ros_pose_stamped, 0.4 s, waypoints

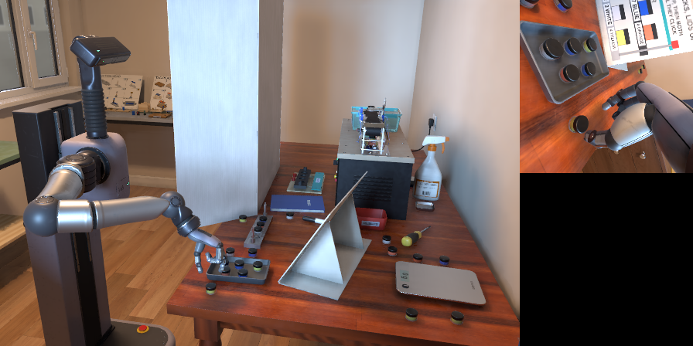R 494 -252 64, 7 -25 -97, 96 27 0, 25, tips 13 13 105, 13 65 105, 5 36 62, -9 34 55. Base. Camera 814 -1236 676, -18 93 -32, 98 19 1
pose: {position: {x: 0.4941, y: -0.2521, z: 0.0639}, orientation: {x: 0.600, y: 0.790, z: -0.078, w: 0.105}}
gripper: {position: 0.0248}
thumb: {thumb_x: 0.0127, thumb_y: 0.0134, thumb_z: 0.1047}
index: {index_x: 0.0130, index_y: 0.0653, index_z: 0.1051}
middle: {middle_x: 0.0053, middle_y: 0.0364, middle_z: 0.0623}
ring: {ring_x: -0.0085, ring_y: 0.0337, ring_z: 0.0554}
base: {forward: 0.0000, left: 0.0000, turn_left: 0.000}

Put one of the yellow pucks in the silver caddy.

pose: {position: {x: 0.4981, y: -0.2624, z: 0.0215}, orientation: {x: 0.600, y: 0.790, z: -0.078, w: 0.104}}
gripper: {position: 0.0247}
thumb: {thumb_x: 0.0124, thumb_y: 0.0133, thumb_z: 0.1045}
middle: {middle_x: 0.0053, middle_y: 0.0364, middle_z: 0.0627}
ring: {ring_x: -0.0085, ring_y: 0.0337, ring_z: 0.0557}
base: {forward: 0.0003, left: 0.0001, turn_left: -0.001}
